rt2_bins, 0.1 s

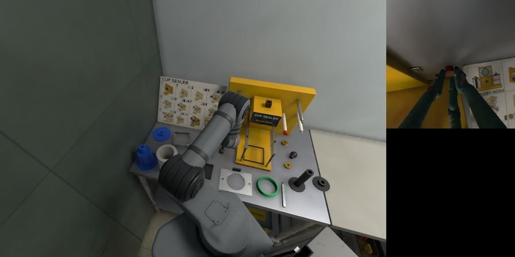R 501 -393 31, 56 -45 -70, 27 89 -36, 25. Base. Head -31 48. Camera 7 129 855, 57 -34 -75, -51 -86 0

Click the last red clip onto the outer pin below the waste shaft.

0 123 137 128 128 128 128 216 128 128 128 128 128
